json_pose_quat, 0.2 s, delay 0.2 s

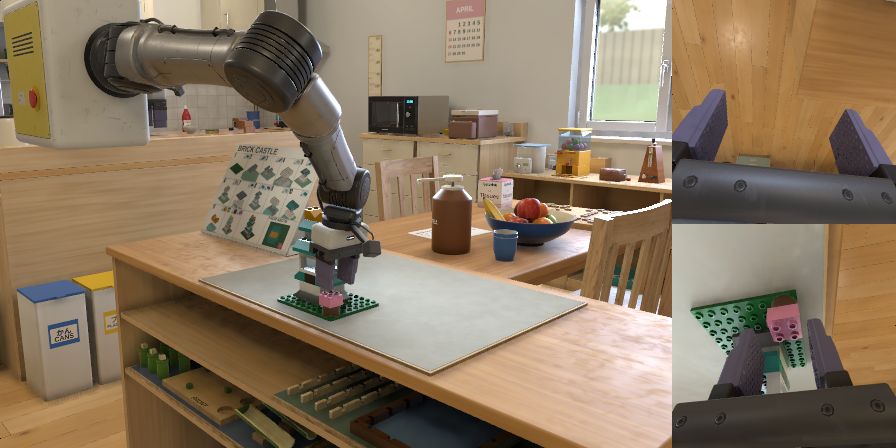R 295 -450 86, -1 16 -99, -100 -7 0, 42. L 372 526 334, 0 0 -100, 0 -100 0, 94. Base. Camera -397 -1330 413, 61 77 -20, 78 -62 -1
{"right": {"position": [0.295, -0.450, 0.086], "rotation": [0.055, -0.729, 0.680, 0.057], "gripper": 0.042}, "left": {"position": [0.372, 0.526, 0.334], "rotation": [0.000, -1.000, 0.000, 0.000], "gripper": 0.094}, "base": [0.000, 0.000, 0.000]}

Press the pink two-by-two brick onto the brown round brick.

{"right": {"position": [0.298, -0.517, 0.157], "rotation": [0.028, -0.730, 0.682, 0.028], "gripper": 0.080}, "left": {"position": [0.372, 0.525, 0.334]}}
